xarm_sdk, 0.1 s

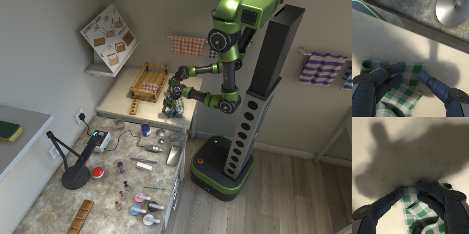R 474 79 19, -2 -1 -100, -93 -35 2, 21, tips 0 -19 145, 12 18 147, -12 18 147. L 372 265 20, -2 -1 -100, 80 61 -2, 24, tips 0 22 145, 12 -20 146, -12 -20 147. Base. Camera -340 1166 1219, 41 -55 -73, -80 -60 0
right.set_servo_cartesian([473.7, 79.1, 18.6, 178.7, -0.3, -69.2])
right.set_gripper_position(139)
right.move_thumb(0.0, -19.4, 145.5)
right.move_index(11.5, 18.2, 146.7)
right.move_middle(-11.5, 18.3, 146.6)
left.set_servo_cartesian([372.2, 265.2, 20.3, -178.7, -0.1, 127.3])
left.set_gripper_position(165)
left.move_thumb(0.0, 21.5, 145.3)
left.move_index(11.5, -20.0, 146.5)
left.move_middle(-11.5, -20.0, 147.1)
base.move(0.0, 0.0, 0.0)

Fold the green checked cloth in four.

right.set_servo_cartesian([473.7, 79.1, 14.0, 178.8, -0.3, -69.2])
right.move_thumb(0.0, -19.7, 145.6)
right.move_index(11.5, 18.5, 146.8)
right.move_middle(-11.5, 18.4, 147.0)
left.set_servo_cartesian([372.3, 265.2, 18.4, -178.7, -0.1, 127.2])
left.set_gripper_position(168)
left.move_thumb(0.0, 22.1, 145.0)
left.move_index(11.5, -20.6, 147.2)
left.move_middle(-11.5, -19.9, 147.1)
base.move(-0.1, 0.0, 0.0)
